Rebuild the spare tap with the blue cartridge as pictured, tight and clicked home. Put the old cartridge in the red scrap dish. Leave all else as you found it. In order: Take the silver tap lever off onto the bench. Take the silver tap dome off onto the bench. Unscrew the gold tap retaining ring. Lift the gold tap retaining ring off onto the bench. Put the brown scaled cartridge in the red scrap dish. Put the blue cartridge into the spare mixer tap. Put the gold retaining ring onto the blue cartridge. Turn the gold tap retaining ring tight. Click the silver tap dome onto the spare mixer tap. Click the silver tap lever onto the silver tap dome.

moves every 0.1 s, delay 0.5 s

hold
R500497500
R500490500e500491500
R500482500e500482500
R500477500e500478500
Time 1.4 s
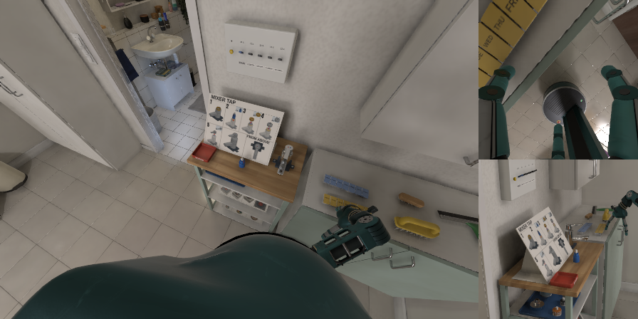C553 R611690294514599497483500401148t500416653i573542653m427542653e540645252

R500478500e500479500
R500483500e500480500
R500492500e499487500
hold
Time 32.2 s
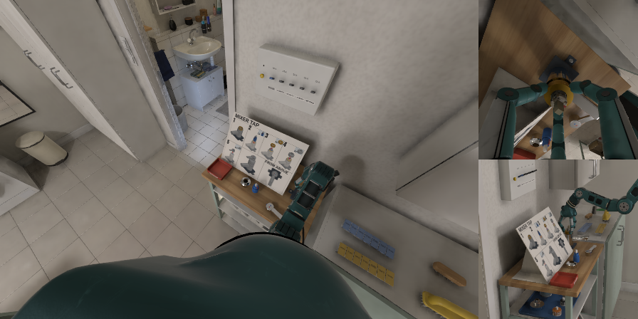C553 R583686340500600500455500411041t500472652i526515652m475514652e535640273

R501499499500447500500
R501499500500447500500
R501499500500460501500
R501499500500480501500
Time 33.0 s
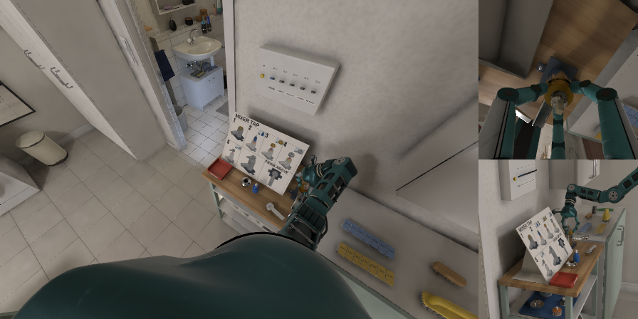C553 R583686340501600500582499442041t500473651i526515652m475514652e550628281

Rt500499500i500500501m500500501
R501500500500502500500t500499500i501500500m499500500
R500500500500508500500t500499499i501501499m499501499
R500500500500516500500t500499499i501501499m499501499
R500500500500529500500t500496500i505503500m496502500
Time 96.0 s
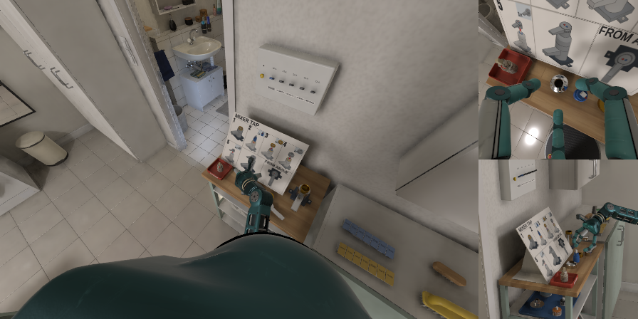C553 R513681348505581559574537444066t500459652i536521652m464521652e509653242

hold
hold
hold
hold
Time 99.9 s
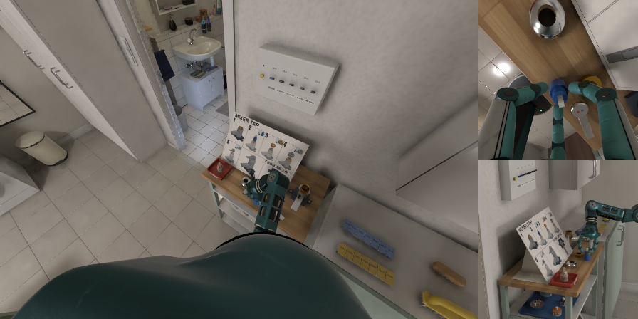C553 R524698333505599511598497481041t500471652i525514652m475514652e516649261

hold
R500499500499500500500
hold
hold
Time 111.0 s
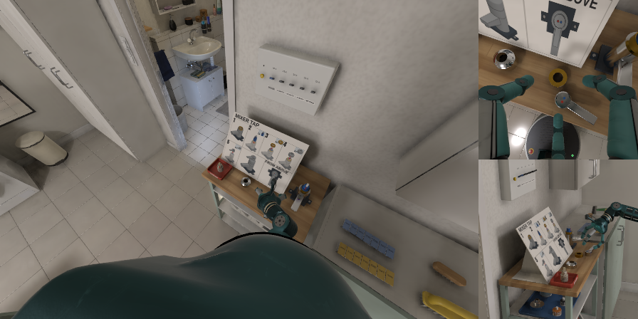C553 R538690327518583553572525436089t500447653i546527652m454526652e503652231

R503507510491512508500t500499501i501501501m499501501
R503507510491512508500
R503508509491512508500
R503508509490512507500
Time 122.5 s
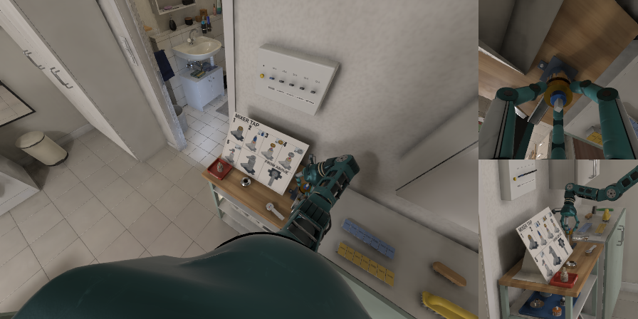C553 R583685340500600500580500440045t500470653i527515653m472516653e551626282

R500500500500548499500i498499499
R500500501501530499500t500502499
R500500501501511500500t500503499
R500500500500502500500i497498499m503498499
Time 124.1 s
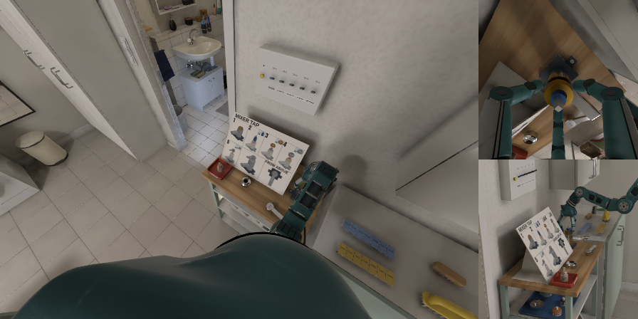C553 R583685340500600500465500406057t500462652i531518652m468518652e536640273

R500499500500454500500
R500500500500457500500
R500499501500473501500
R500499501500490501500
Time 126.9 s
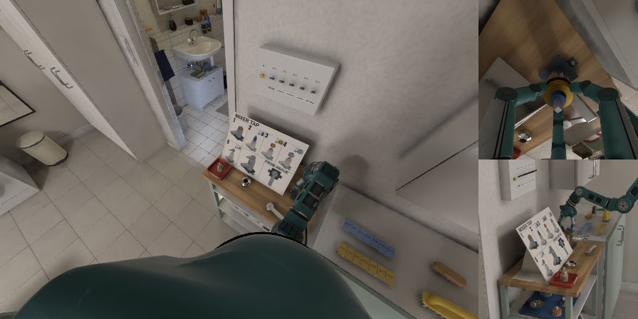C553 R583685340500600500462500408043t500471652i526515651m474515652e537640273

Rt500501500i499500500m501500500
R500500500500495500500t500499500i501500500m499500500
R499500500500488500500t500499500i501501500m499501500
R499501500500477500500t500498500i502501500m498501500
R500501500500464500500t500498500i502501500m498501500
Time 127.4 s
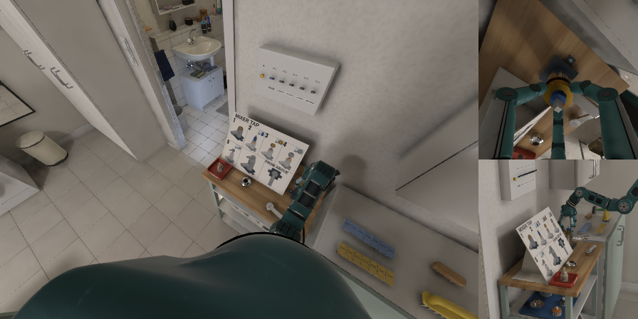C553 R583685340500600500453500412043t500470652i526515652m474515652e535640273

R501500500500456501500t500496500i503502500m497502500
R501499500500454501500m497502500
R501499500500454500500
R500500500500453500500t500499500
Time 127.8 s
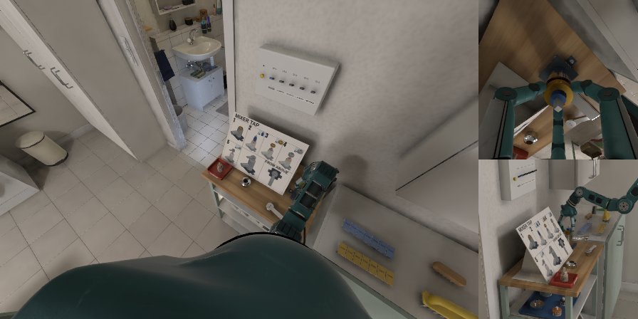C553 R583685340500600500465500406047t500468652i528516652m472516652e536640273

R500500500500453500500t500499500
R501500501500454501500
R500499501500464501500i501500500
R500499500500483501500
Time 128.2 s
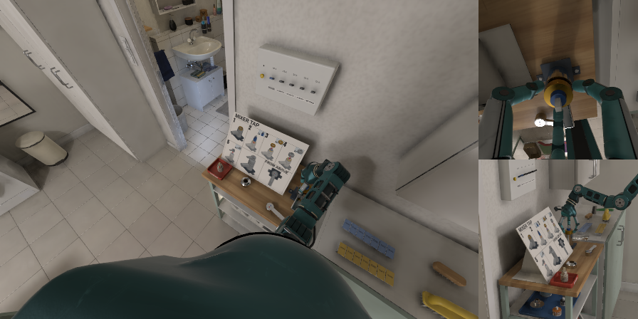C553 R583685340500600500528500404055t500465652i531518652m469518653e542637275

R500500500500496500500
R500499500
hold
hold
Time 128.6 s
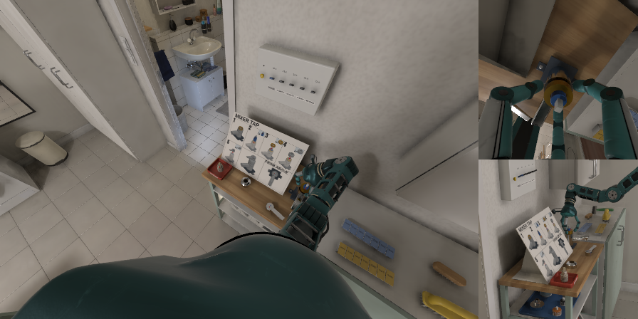C553 R583685340500600500583500444056t500464652i531518652m468518653e551627282

Rt500505500i496498500m505497500
hold
Rt500505500i496498500
Ri497498499m503498499
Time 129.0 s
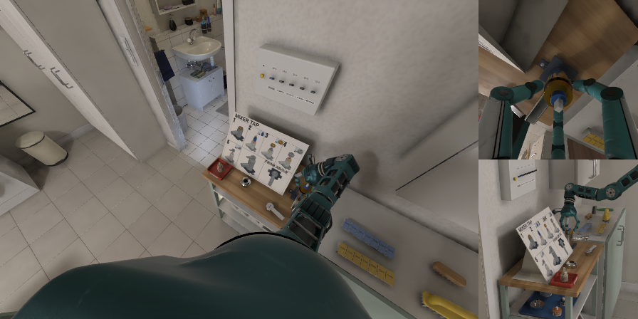C553 R583685340500600500587500451057t500464652i532518652m468518653e552624284

Rt500508497i490494496m511493495
R500500500t500513495i484491493m518490492
R500500500500511500500i485492494m516491493
R500500500500532500500t500511496m516491494
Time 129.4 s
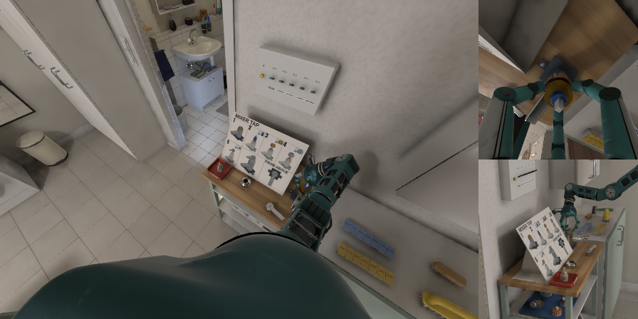C553 R583685340500600500587500451049t500468652i529517652m472516653e552624284

R500499500500547500500
R500499500500551500500
R500500500500551499500
R500500500500551499500
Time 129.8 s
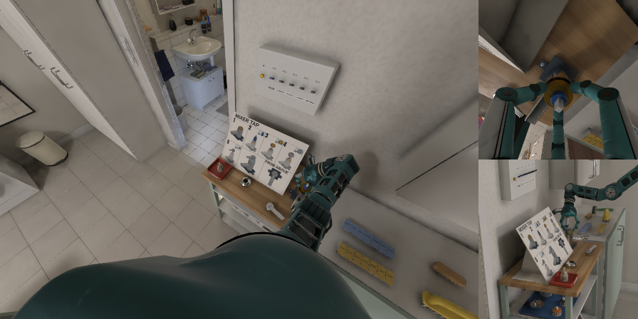C553 R583685340500600500586500449043t500471651i526515651m474515652e552624284

R500499500500551500500
R499500500500552500500t500510496i487493495m515491494
R499499500501540499500
R499499500501519499500
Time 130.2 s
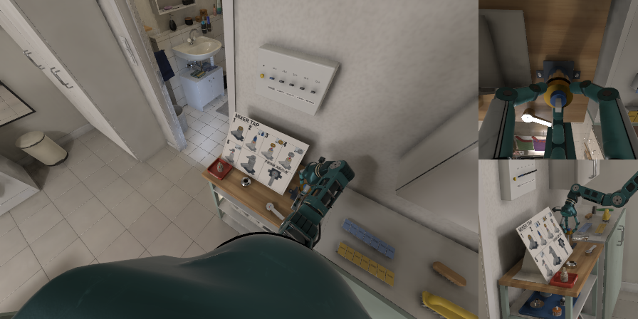C553 R583685340500600499535500406043t500471651i526515651m474515652e545633277

R500499500500505500500
hold
hold
hold
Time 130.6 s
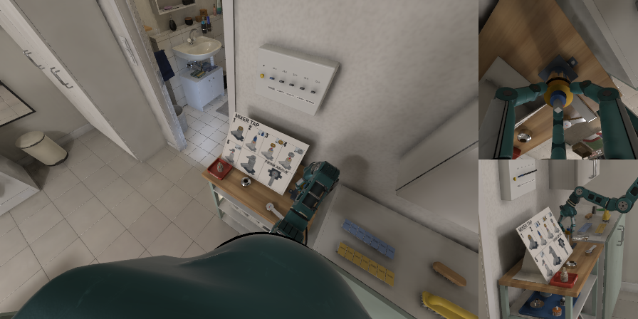C553 R583685340500600500462500408043t500471651i526515651m474515652e537640273

hold
hold
R499498500
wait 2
Rt500505499i493496498m508495498
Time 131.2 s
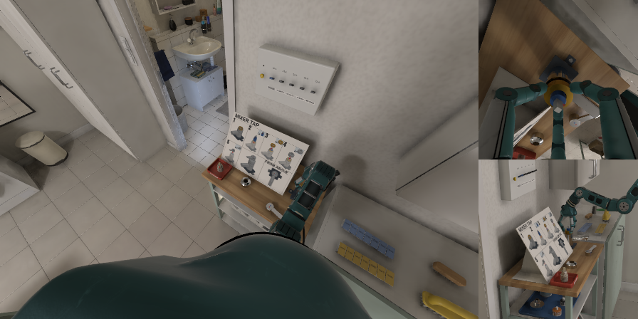C553 R583685340500600500453500412043t500471651i526515651m474515652e535640273

R500498500500498500500t500499500i499500500m501500500
R500499500500491500500i501500500m499500500
R500499500500483500500t500499500i501501500m499501500
R500500499500471500500t500498500i501501500m498501500
R500501499500460500500t500497500i502501500m498501500
R500501500500454500500i502501499m498501499
R500500500500453500500t500498500i502501500m497502500
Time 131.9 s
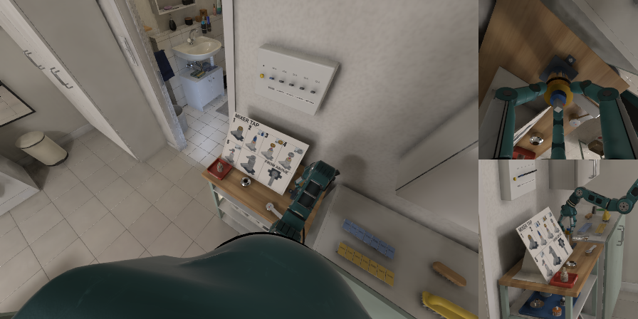C553 R583685340500600500454500411044t500470652i526515652m473515652e535640273

R501499500500453500500t500498500i502501500
R501500500500454501500i502501501
R501500500500454501500t500498500
R500499500500457500500
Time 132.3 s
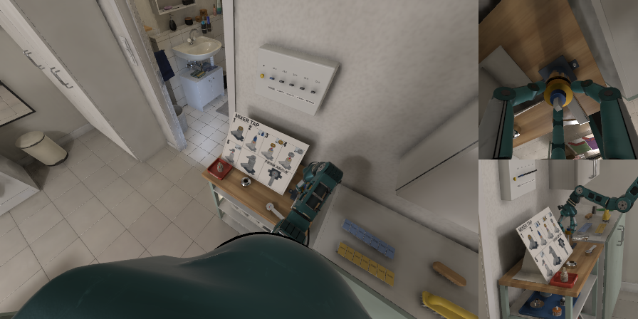C553 R583685340500600500494500400049t500467652i528516652m472516652e539639274

R500499501500473500500
R499500501500490501500
R499500500
hold
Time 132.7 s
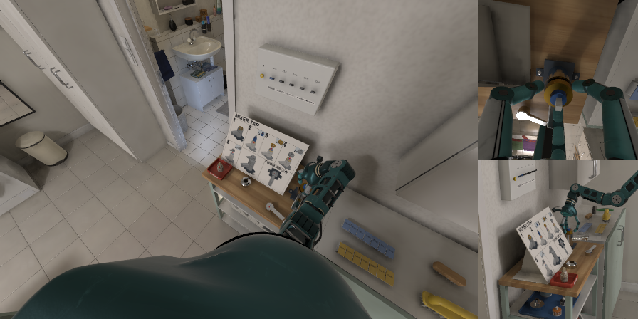C553 R583685340500600500560500420055t500465652i531518652m469518652e547631279

hold
hold
R501500500
R502501500
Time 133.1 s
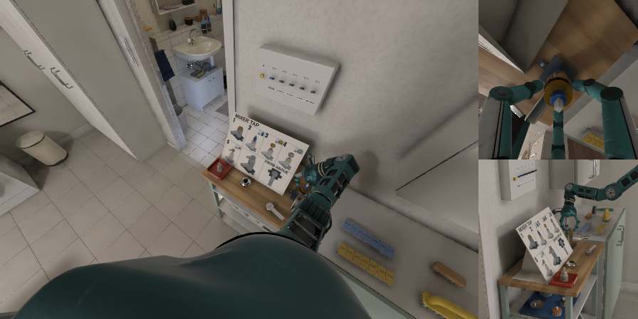C553 R583685340500600500587500451056t500463652i531518652m469518652e552624284

hold
hold
hold
Rt500504500i496498500m504498500
hold
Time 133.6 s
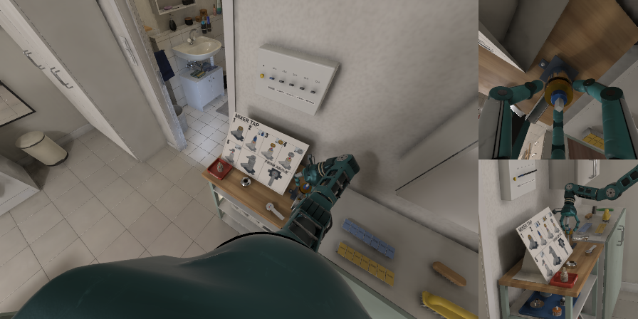C553 R583685340499600500587501451056t500463652i531518652m469518652e552624284

Rt500504501i496498500m504498500
Rt500504501i497498500m503498500
Rt500506498i492495497m508495497
Rt500513495i483490493m518490493
R500500501500512499500t500515494i481489491m520488491
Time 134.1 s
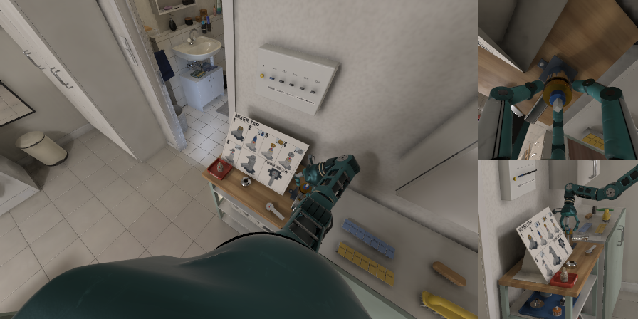C553 R583685340499600500587501451052t500465652i530517652m470517652e553624284

R500500500500532499500t500512496i484491494m517490493
R500499500500546500500t500511496i487492494m516491493
R500499500500551500500t500510496i488493495m514491494
R499500501500552500500t500509497m513492495
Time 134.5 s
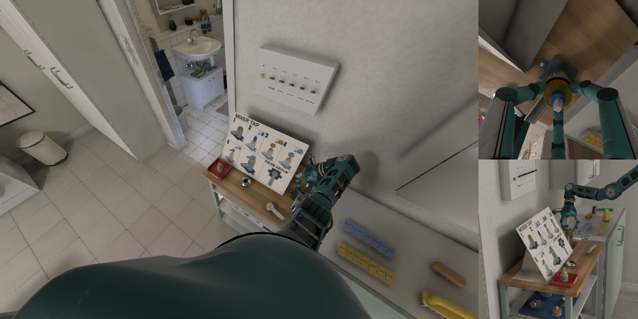C553 R583685340499600500587501451044t500469652i526515652m474515652e553624284

R499499501501552499500i489494496
R500499500500552499500m513492495
R500499501500551500500
R500499501501540499500
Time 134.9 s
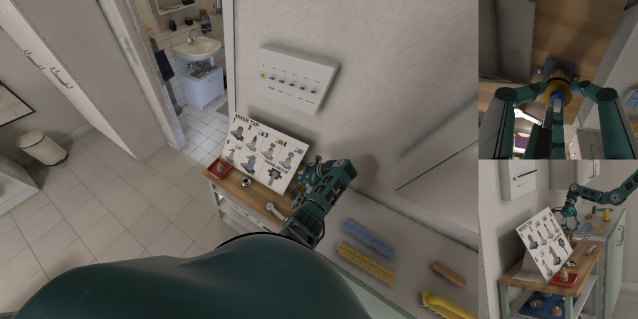C553 R583685340500600499553500415042t500470652i525514651m474515652e548631279

R500499501501520499500t500508497m513492495
Rm512492495
Ri489494496
hold
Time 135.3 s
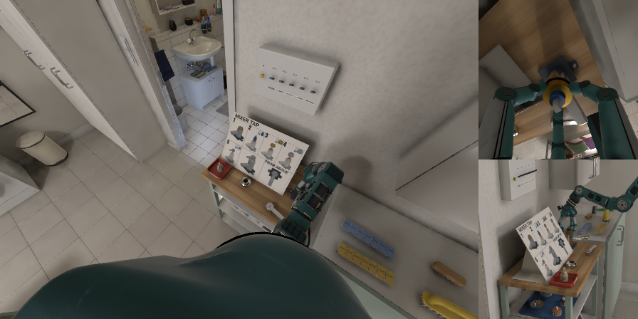C553 R583685340499600499478499402043t500470652i525514652m474515652e538639274

Rt500504499i495497498m506496498
R500499501500499500500t500499500i499500500m501500500
R500500501500494500500i501500500m499500500
R500500501500487500500t500498500i501501500m499501500
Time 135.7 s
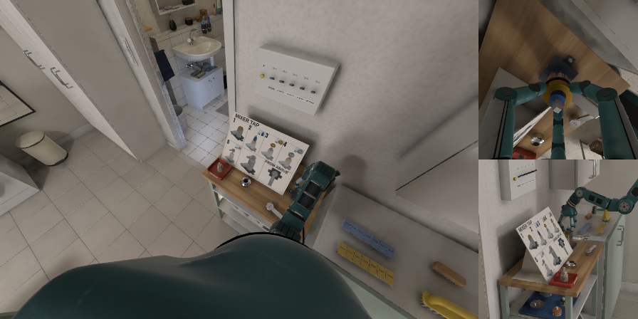C553 R583685340500600501453501412043t500470652i525514652m474515652e535641273

R500501500499476501500t500498500i501501500m499501500
R500501499499464501500t500497500i502501500m498501500
R500500500500456500500m497502500
R500500500500454500500t500498500i503502500
R501500500500453501500t500498500m498501500
R501500500500453501500i502501500
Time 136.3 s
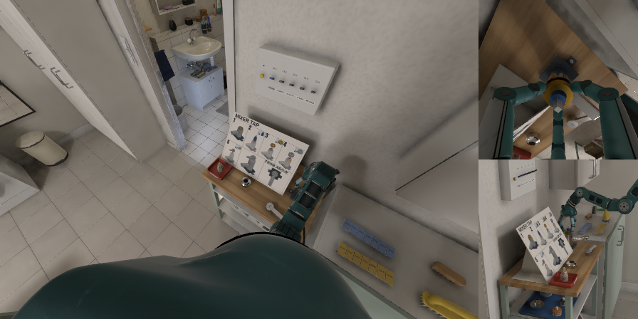C553 R583685340501600501461501408047t500468652i527516652m472516653e536640273

R501500500500454500500
R500500500500454500500
R499499501500464501500t500499501
R499499501500482501500
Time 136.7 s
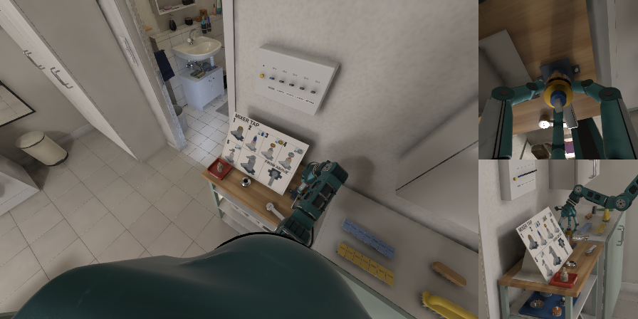C553 R583685340501600500520500402053t500465652i529517652m470518653e542637275

Ri501500500
hold
hold
Rt500506500i496497500m505497500
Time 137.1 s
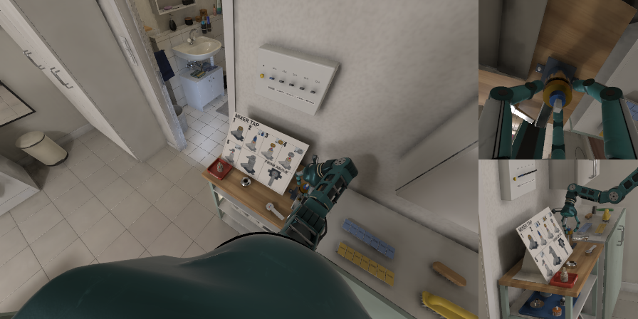C553 R583685340501600500578500438056t500464652i531518652m469518653e550627282

hold
Rt500506500i496497500
Rt500504499i496498499m504498499
R500500500500512500500t500507497i492495497m509495496
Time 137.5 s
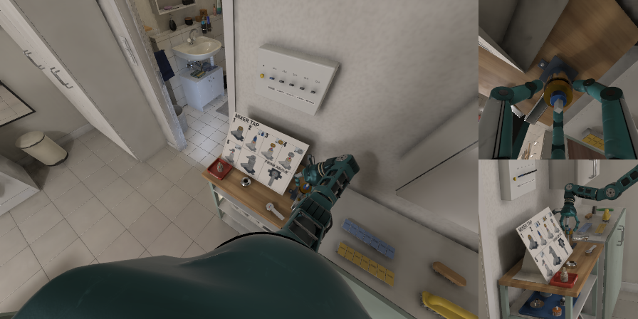C553 R583685340500600500587500451057t500463653i532518653m469518653e553624284

R501500500500532500500t500507497i491495497m510494496
R501499500500546499500t500506498i493496498m509495497
R500499500500551499500t500507498i492495497m510494497
R500499500500552500500t500508498i491495497m511493496
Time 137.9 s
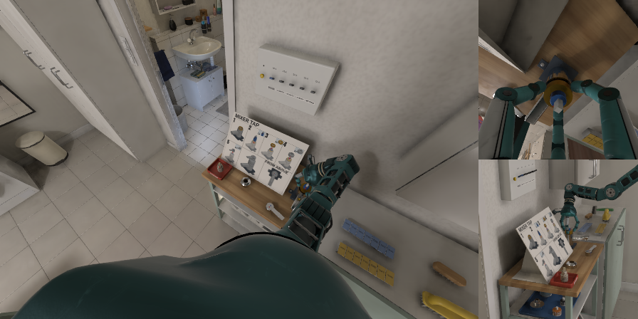C553 R583685340500600500587500451047t500469653i528516652m472516653e553624284

R500499500501552500500
R500499500501552499500t500507498i492495497m510494496
R500499500500551499500t500506498i493496498m509495497
R500499500500539500500t500505498i495497498m507496497
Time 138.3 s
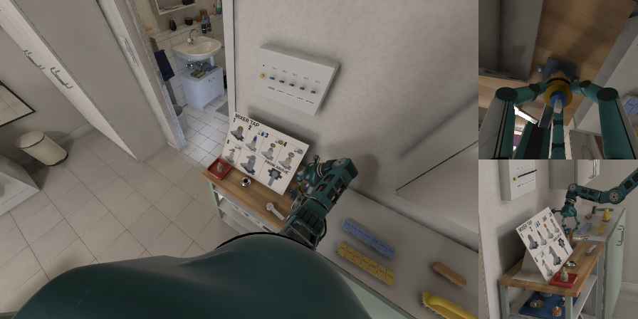C553 R583685340500600499561500421044t500470652i526515652m473515652e548631279

R500499500500519500500t500504499m507496498
Rt500503499i495498498m506496498
R500499500500501500500
hold
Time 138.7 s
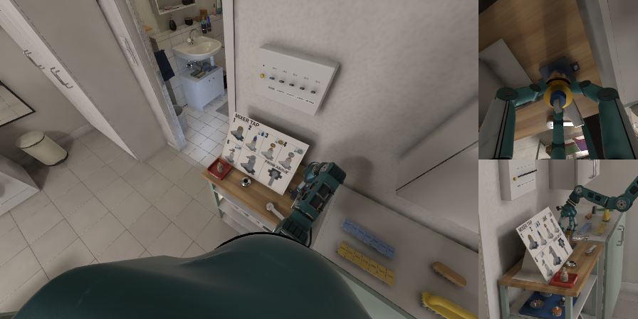C553 R583685340500600500487500401043t500471652i526515652m473515652e538639273

hold
R500499500500499500500t500502499i498499499m503498499
R500500500500498500500t500501500i499500500m500500501
R500500500500492500500t500499500i501500500m499501500
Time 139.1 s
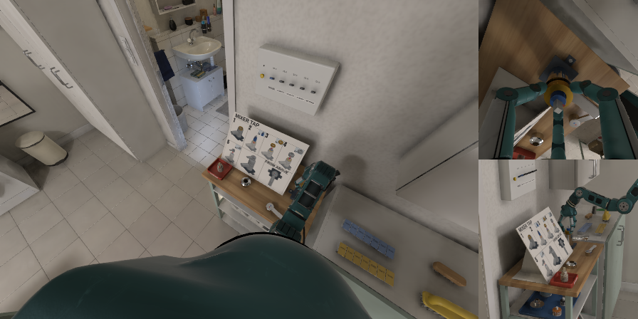C553 R583685340500600500453500412044t500470652i526515652m473515652e535640273

R500500500500483500500t500498500i501501500m499501500
R500500500500470500500t500497500i502501500m498501499
R500500500500459500500t500497500i502501500m498501500
R500500500500454500500t500496500i504502500m497502500
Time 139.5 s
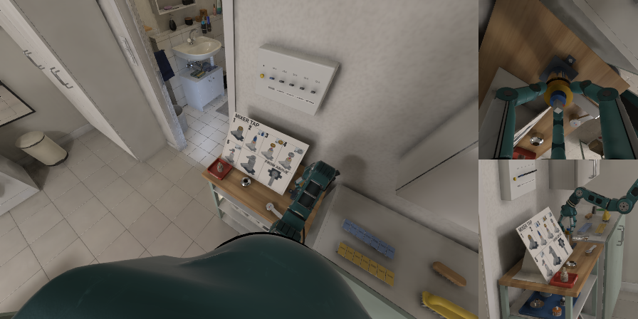C553 R583685340500600500453500412044t500470652i526515652m473516652e535640273

R500500500500453500500
R501500500500454500500t500498500
R501500500500454501500t500499500
R501500500500454501500
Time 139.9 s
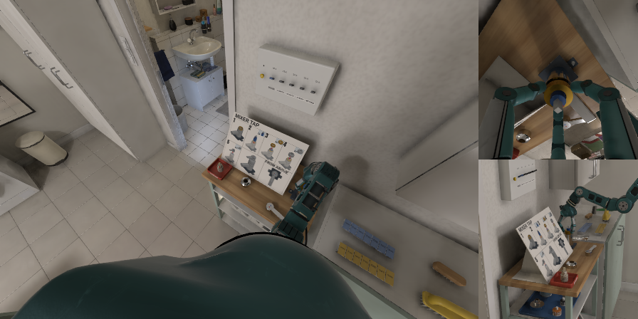C553 R583685340500600500478500403048t500468652i528516652m471517653e537639273

R500500500500457500500
R499499500500473500500
R499499500500490501500
R500500500
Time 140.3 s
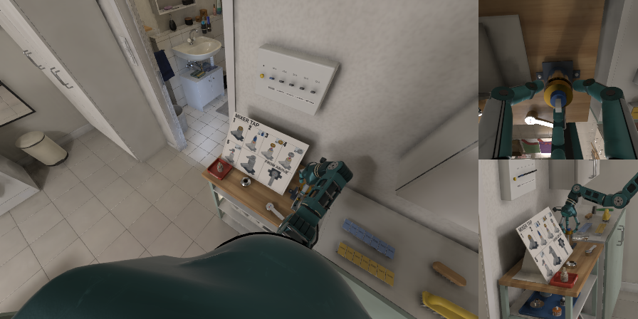C553 R583685340501600500545500411056t500464652i531518652m469518653e545634277

hold
hold
Rt500503500i498499500m503498500
Rt500505500i496498500m505497500
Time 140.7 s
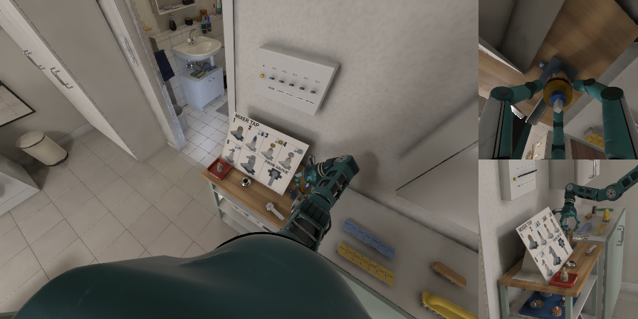C553 R583685340500600500586500450057t500463652i532518652m468518653e552625284

Rt500505500
Rt500504500i496498500m503498500
Rt500503499i497498499m504497498
Rt500508497i490494496m512493495
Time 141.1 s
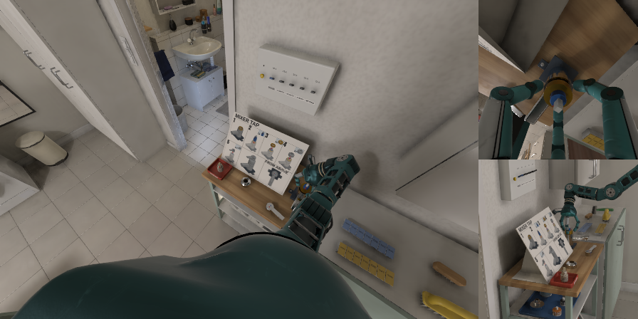C553 R583685340499600500587501451056t500464652i532518652m468518653e553624284

R500500500500504500500t500514495i484491493m518490492
R501500500500522499500t500512495m516491493
R501499500500541499500t500511496i486492495
R500499500500550500500i488493495m515491494
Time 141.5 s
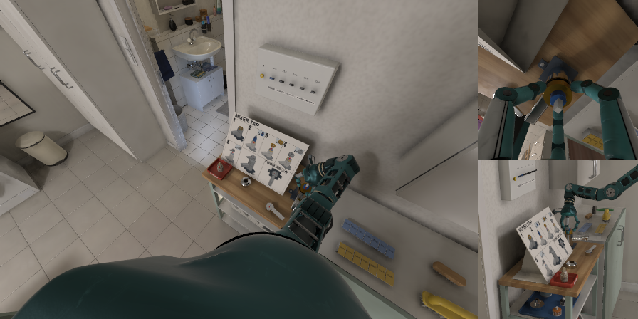C553 R583685340499600500587501451047t500469653i527516652m473516653e553624284

R500499500500551500500i487493495
R500499500500551500500
R500499500500551499500
R500499500500551499500
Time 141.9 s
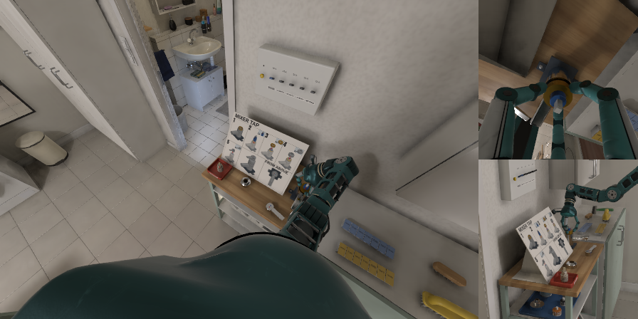C553 R583685340500600500574500433043t500471652i525515651m474515652e551626282

R500499500501548499500
R500499501501530499500
R500499501500511500500
hold
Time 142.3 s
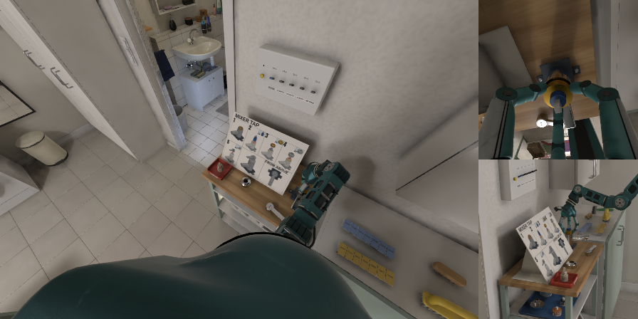C553 R583685340499600500507500400043t500471652i525515651m474515652e542637275

Rt500509497i488493495m514492494
Rt500507498i491495497m511494496
R500499500500499500500t500502499i497498499m504498499
R500499500500497500500t500499500i501500500m499500500
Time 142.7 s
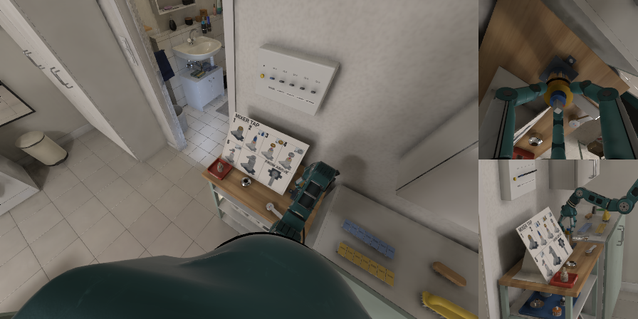C553 R583685340500600500453501412043t500471651i526515651m474515652e535640273

R500500500500491500500t500499500
R500500500500483500500t500498500i501501500m499501500
R500500499499470500500t500497500i502501500m498501500
R500500499499459500500t500497500i503502500m497502500
R500501500500455501500t500498500i502501500
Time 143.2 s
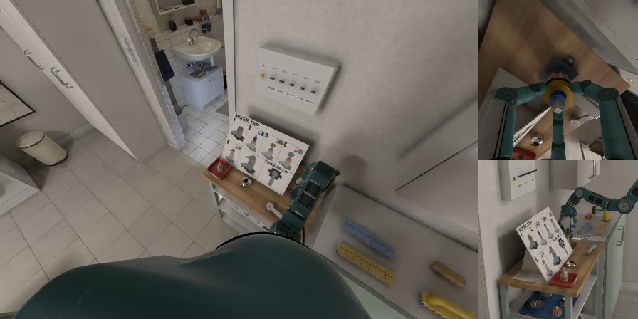C553 R583685340500600500453500412044t500470652i526515652m473515652e535640273

R500501500500454501500t500498500i502501500
R501500500500453501500t500498500m499501500
R501499501500453501500t500498500i502501500
R501499500500454500500t500498501
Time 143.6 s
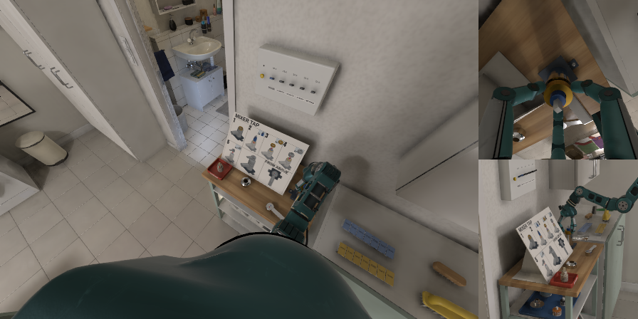C553 R583685340501600500486500401049t500467652i528516652m471517652e537640273

R500500500500457500500
R499500500500473501500
Ri500500501
R500499500500499500500
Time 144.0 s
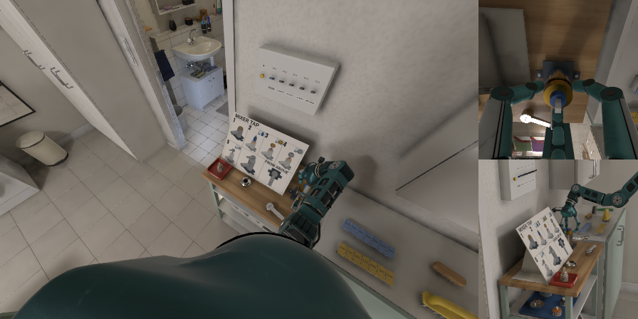C553 R583685340500600500553500415055t500465652i531518652m469518652e545634277

hold
Rt500503500i498499500m502499500
Rt500506500i495497500m504498500
hold
